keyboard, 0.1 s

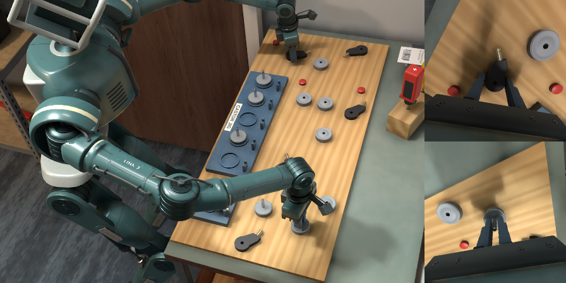R 65 1343 857, 0 100 -1, -51 -1 -86, 12. L 105 1364 1544, 8 100 2, 8 1 -100, 43. Base. Camera 1390, -9 75 65, 99 12 0

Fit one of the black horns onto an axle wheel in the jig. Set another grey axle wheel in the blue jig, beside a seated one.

R> x12 L> x40
